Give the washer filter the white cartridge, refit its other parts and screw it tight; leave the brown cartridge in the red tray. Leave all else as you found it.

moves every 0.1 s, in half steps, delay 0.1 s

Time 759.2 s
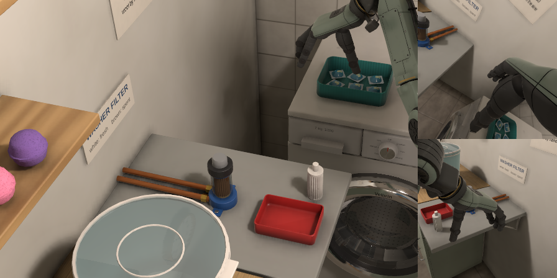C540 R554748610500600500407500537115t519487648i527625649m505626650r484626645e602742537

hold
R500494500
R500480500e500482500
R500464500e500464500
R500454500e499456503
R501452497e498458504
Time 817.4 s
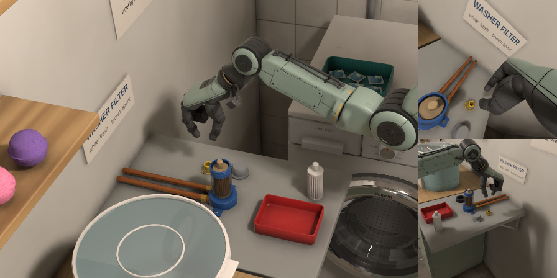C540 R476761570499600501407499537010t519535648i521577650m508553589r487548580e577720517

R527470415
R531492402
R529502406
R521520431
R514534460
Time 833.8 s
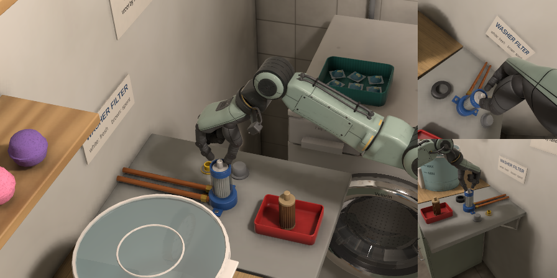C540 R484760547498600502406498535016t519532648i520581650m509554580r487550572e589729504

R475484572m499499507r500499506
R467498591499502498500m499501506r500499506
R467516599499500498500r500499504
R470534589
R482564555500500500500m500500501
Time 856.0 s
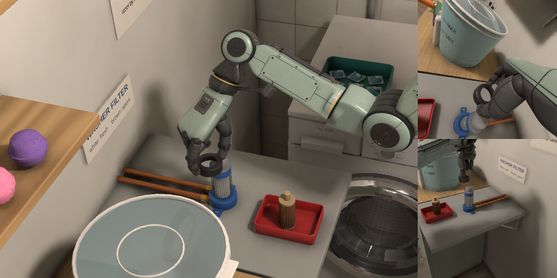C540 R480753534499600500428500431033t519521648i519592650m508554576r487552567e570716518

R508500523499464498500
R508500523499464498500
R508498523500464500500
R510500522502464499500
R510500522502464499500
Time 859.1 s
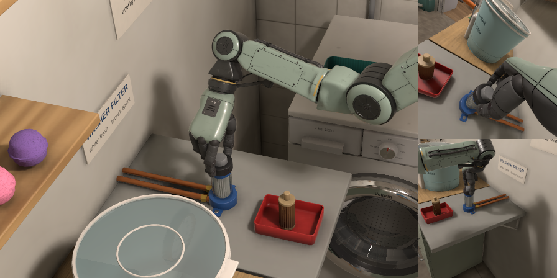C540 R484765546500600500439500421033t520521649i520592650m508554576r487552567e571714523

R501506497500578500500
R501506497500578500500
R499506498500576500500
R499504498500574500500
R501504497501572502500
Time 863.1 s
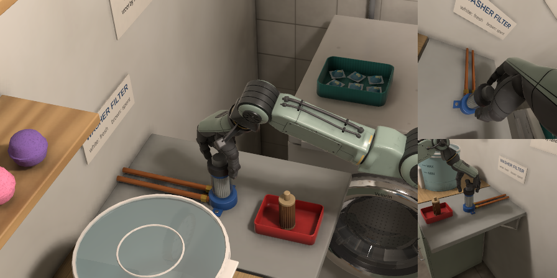C540 R485766545501600500427500568045t520512649i519600650m508552589r487548579e588729500

R500500500498436501500
R500500500498438501500
R498498501498438501500
R500500500498436501500
R500500500498434501500
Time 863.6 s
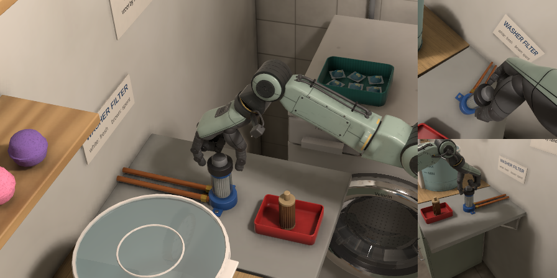C540 R485766545500600500401500514045t520512649i519600650m508552590r487548579e588728507

R498500501498434501500
R499498503499432498500
R501498502499428498500
R500500500497424499500
R500500500497424499500
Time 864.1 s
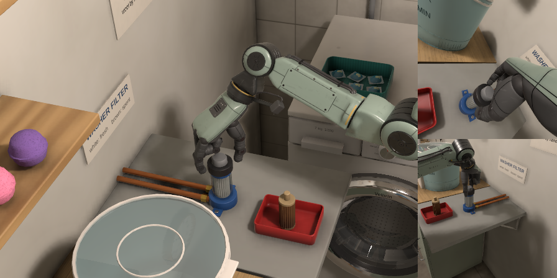C540 R485766545500600500413500450045t519512649i519600650m508552590r487548579e577720518

R500498500499426498500
R500498500500428500500
R500498500500430500500
R500498500499438498500
R500498500499450498500
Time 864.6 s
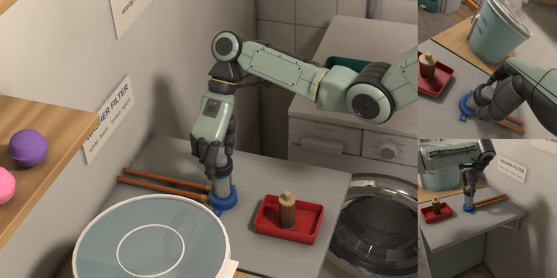C540 R485766545499600500465500406045t519512649i519600650m508552590r487548579e560703529

R500498500500470500500
hold
hold
R502500499502504499500t500502500i500498500
R500500500502506499500t500505500i500495500
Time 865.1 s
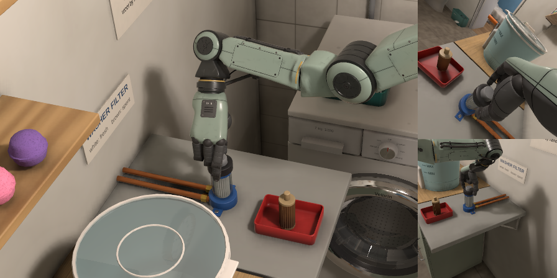C540 R485765545500600500482500402045t519512649i519600650m508552590r487548579e557699530

R500500500500506500500t500505500i500495500
R500500500500506500500t500505500i500495500
Rt500504500i500495500
R500500500500506500500t500504500i500495500
R500500500500524500500t500499500i500499500
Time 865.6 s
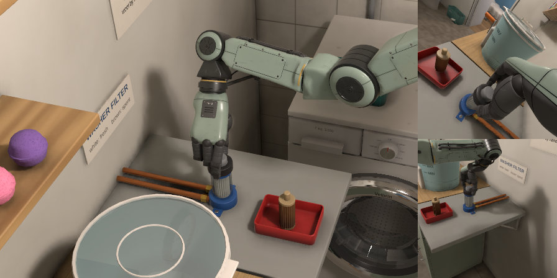C540 R485766545500600500477500403035t519518649i519593650m508552590r487548579e558701529

R498500501500544500500t501505499i501495499m500500499r500500499
R501500502500558500500t501511499i501489499m500500496r500500497
R501500502500568500500t502516498i502485498r500500496
R502500499501572502500m500500496
R502500499501574502500t501515498i501483497m500500496r500500497
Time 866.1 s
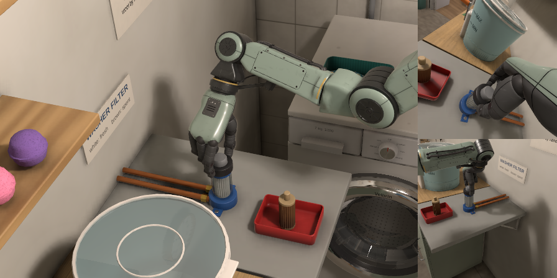C540 R484766545501600500434500425033t519520649i520592650m508552586r487548576e573716522

R502500499500576500500m500500496r500500497
R502500499500576500500t502515498m500500496r500500497
R502500499501574502500m500500496r500501497
R500500500501570502500m500500496r500501497
R500500500503566501500
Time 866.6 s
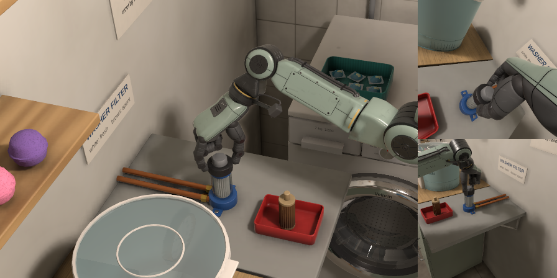C540 R484766545500600499401500487033t519520649i519592650m508552580r487549571e586727509

R502500499502566499500m500501497r500501497
R502500499502564499500
R500500500502562499500
R502500499503562501500m500501499r499502499
R501500497503564501500
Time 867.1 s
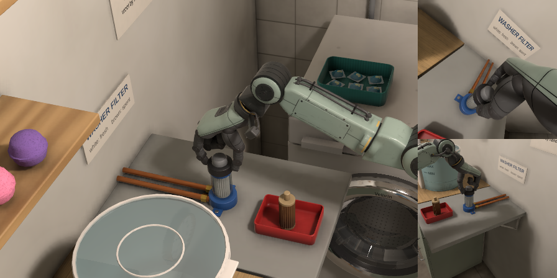C540 R484766546500600499411500546033t520520649i519592650m508553576r487550568e590730501

R499500498502564499500
R499500498501566497500
R499500498502568499500
R499500498502570499500
R499500498501572497500
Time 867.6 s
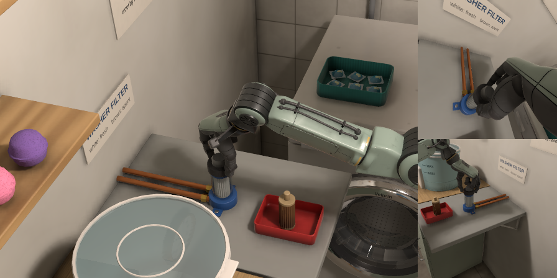C540 R485766545499600500456500590034t520520649i519592650m508554575r486552567e582727498

R499500498501576497500
R500500500501578497500
R499500498501580497500
R499500498501578497500
R499500498501566497500
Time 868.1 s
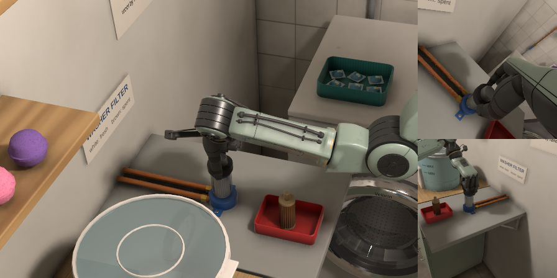C540 R485766545499600500528500596034t519520649i519592650m508554575r486552567e563716499

R500498500499548498500
R500498500499526498500
hold
hold
R499500498499496498500t501514498i503485498
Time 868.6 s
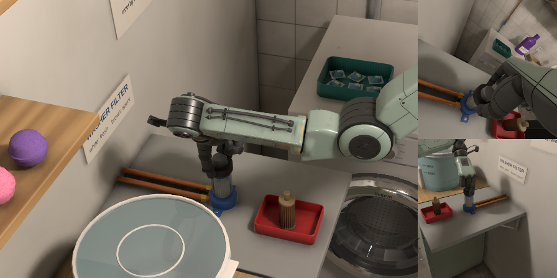C540 R485766546500600500555500584034t519520649i519592650m508554575r486552567e556710500

R499500498500494500500t500506499i501493499
R500500500500494500500t499500500i499500500
R500500500500492500500t500499500i499500500
R500500500500476500500t500499500i500501500
R502500499500456500500t500499500
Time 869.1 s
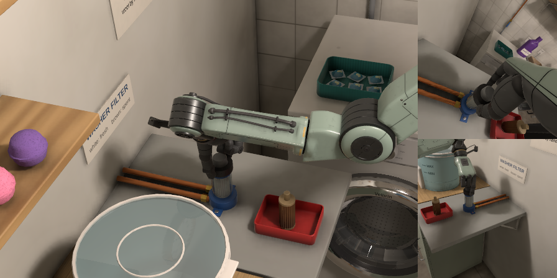C540 R484766546500600500548500588036t519518649i519593650m508554575r486552567e559713500

R502500499500438500500t500498500i500501500
R502500499500424500500t500494500i501505500m500499502r500499502
R500500500500422500500i501507500m500499507r500498506
R500500500501424502500i501505500
R500500500499424503500t500499500m500500507r501499507
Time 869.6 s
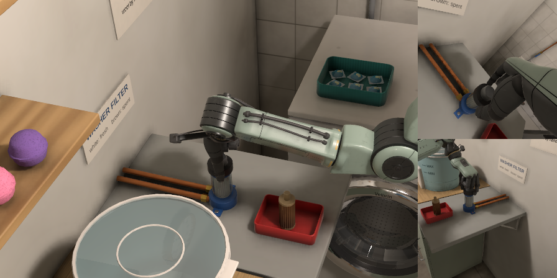C540 R484766545501600500486500599044t519513649i519600650m508553580r486550571e577725498

R501502502498426501500m500500507r501499506
R501500502501430502500i500499500m500499506r501499505
R500500500499434503500r500499503
R500502500498436501500m500500502
R501500502498436501500
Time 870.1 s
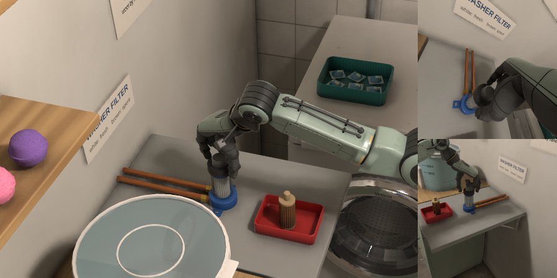C540 R484766545500600500427500568044t519512649i520600650m508552589r487549579e588729500

R501502502498436501500
R500500500498436501500
R500500500498438501500
R500500500497438499500
R500500500497436499500
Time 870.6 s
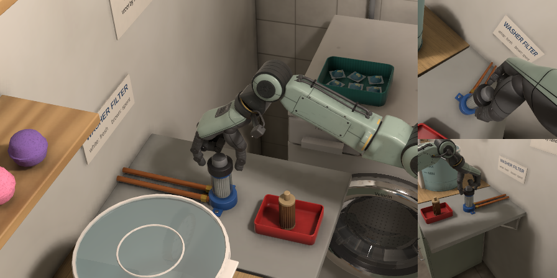C540 R485766545500600501401500515045t519512649i520600650m508553589r487549579e588728506

R498500501498432501500
R499502503500430500500
R501500502499428498500
R500500500499426498500
R500500500497424499500
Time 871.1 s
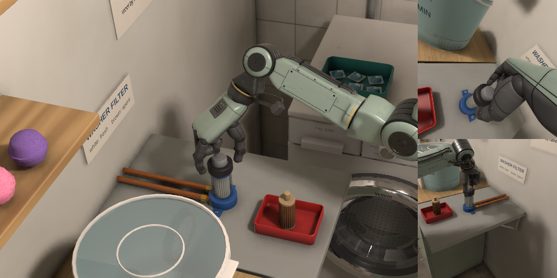C540 R485766545500600501413500450045t519512649i520600650m508553589r487549579e578720518

R500498500497424499500
R500498500499428498500
R500498500501432497500
R500498500499438498500
R500498500500448500500
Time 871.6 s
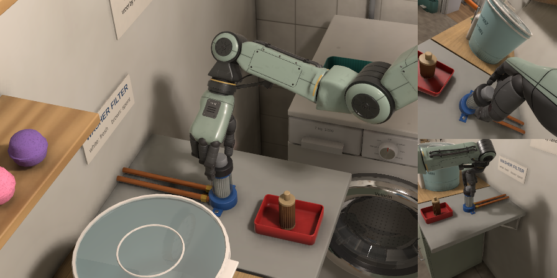C540 R484766545500600500464500407045t519512649i520600650m508553589r487549579e560703529

R500498500500470500500
hold
hold
hold
R500500500500504500500t500502500i500498500
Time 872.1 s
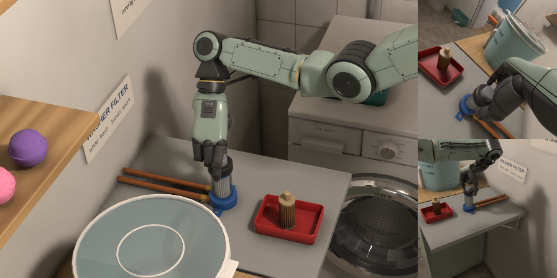C540 R485766545500600499483499402045t519512649i520600650m508553589r487549579e556698530

R500502500500506500500t500505500i500495500
R500502500502506499500t500505500i500495500
R500500500500506500500t500505500i500495500
R500500500500504500500t500504500i500495500
R501500502500506500500t500504500i500495500
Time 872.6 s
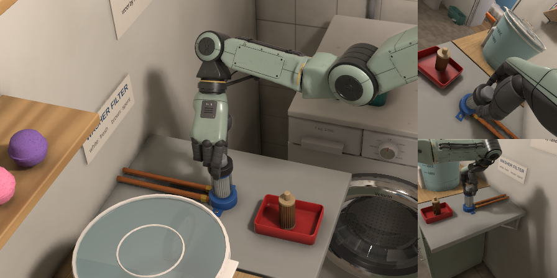C540 R484766545500600500478500402036t519518649i520594650m508553589r487549579e558700530

R500500500500522500500t501502500i500497500
R500500500500542500500t502507499i501492499m500500497r500500498
R502500499500560500500t501513498i501486498m500500496r500500496
R503500501500570500500t501515498i502485498
R502500499500572500500t501516498i502484498m500500496r500500496
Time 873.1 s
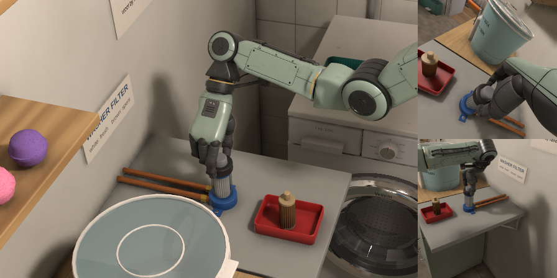C540 R484766545501600500444500417034t519520648i520592650m508553586r487549576e569713524

R500500500501574502500i502483498m500500496r500500497
R500500500501576502500m500500496r500500497
R502500499500576500500m500500496r500501497
R502500499500574500500
R500500500503570501500m500500497r500501497
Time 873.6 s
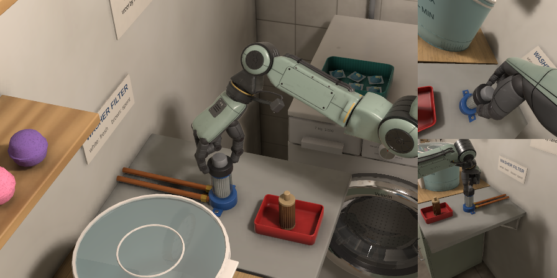C540 R485766545500600499404500474033t519520649i520592650m508553580r487549571e584725512

R500500500503568501500m500500497r500501497
R502500499502566499500
R502500499502564499500m500501498r500501498
R499500498502562499500
R499500498500562500500
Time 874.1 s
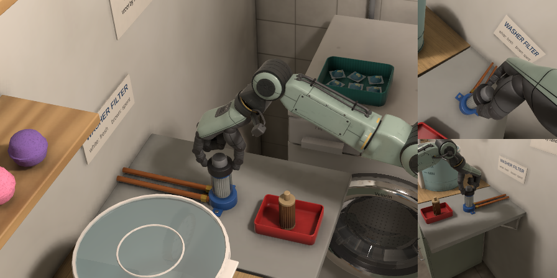C540 R485766546500600500407500536034t519520649i520592650m508553576r487551568e590730502

R500500500500564500500
R499500498502564499500
R499500498501564497500
R499500498501566497500
R499500498501570497500
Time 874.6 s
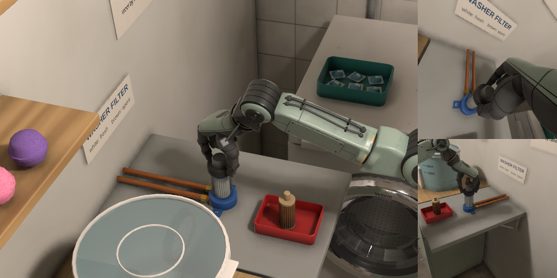C540 R485766546499600499444500583034t519520649i520592650m508554576r487551567e585728498

R499500498501574497500
R499500498501576497500
R499500498501580497500
R499500498499582498500
R500500500499578498500
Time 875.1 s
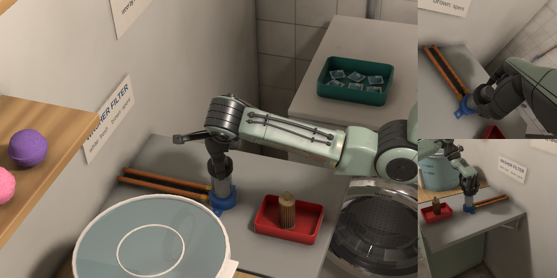C540 R485766545499600500513500599034t519520649i520592650m508554576r487551567e567719498

R499500498499566498500
R499500498498548497500t503516498r500501500
R500500500498526497500
hold
hold
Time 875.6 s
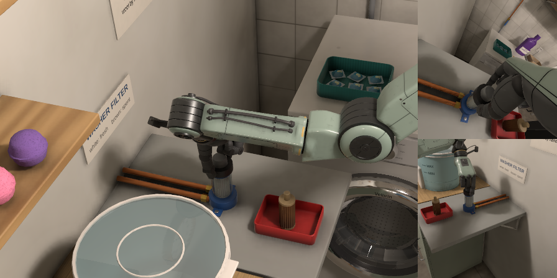C540 R485766546500600501555500583034t519520649i520592650m508554576r487552567e556710500

R499500498499496498500t502514498i501486498
R499500498500492500500t501506499i501494499
Rt499500500i501500500
R500500500500492500500t499499500i501500500
R498500501499476498500t499499500i500501500
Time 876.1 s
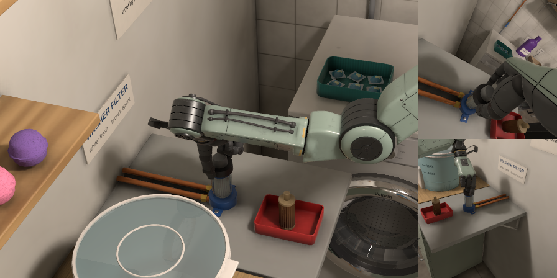C540 R485766545500600500552500586036t520519649i520593650m508554576r487552567e557711500

R500500500499456498500
R502500499500438500500t500498500i500502500
R502500499499426503500t500495500i500505500m500499502r500499502
R502500499499422503500t500494500i500507500m500499507r500498506
R503500501500422500500t500496500i500504500r500499506
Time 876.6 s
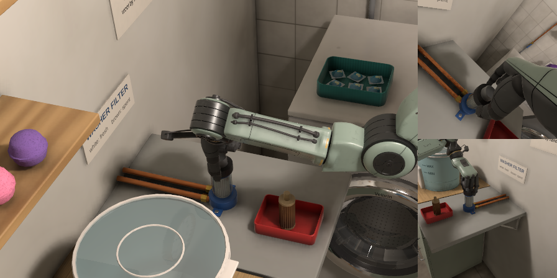C540 R484766545500600500501500600041t519515649i520597650m508553577r487551569e573723498

R501502502500424500500m500500507r500499507
R498502501499428503500m500500507r500499506
R500502500499430503500r500498505
R501500502498432501500r500499503
R501500502498434501500m500500501
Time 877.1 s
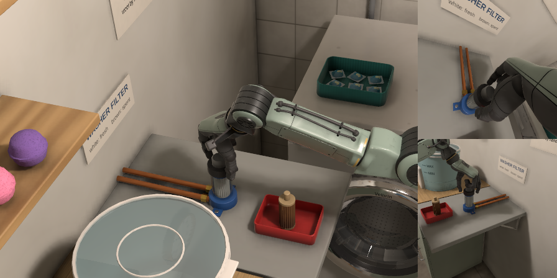C540 R485766545501600500436500577045t519512649i520600650m508552588r487549579e587729499

R500500500499436503500m500500501
R500502500498438501500
R500500500498438501500
R498500501498436501500
R500502500497436499500
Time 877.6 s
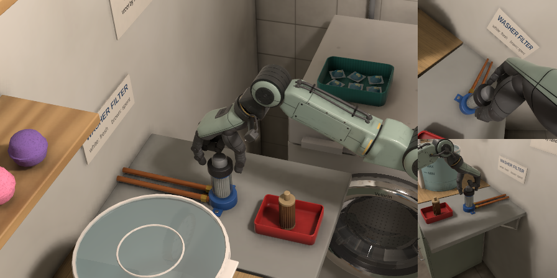C540 R485766545500600501404500526045t519512649i520600650m508553589r487548579e589729505

R501500502497436499500
R499500503498434501500
R500500500500430500500
R500500500499428498500
R500500500499426498500
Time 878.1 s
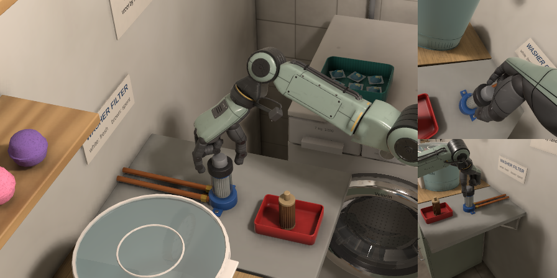C540 R485766545499600501407500463045t519512649i520600650m508553589r487548579e580723515

R501500502499424498500
R500500500499424498500
R500498500499428498500
R500498500499432498500
R500498500499438498500
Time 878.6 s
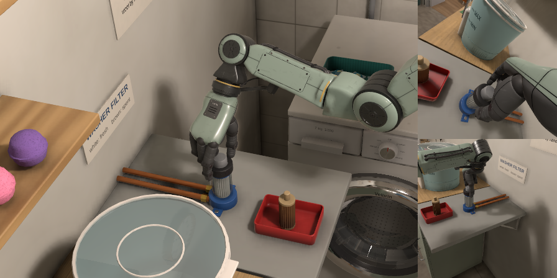C540 R484767546499600500453500412045t519512649i520600650m508553589r487549579e564707527

R500498500499448498500
R500498500499470498500
hold
hold
hold
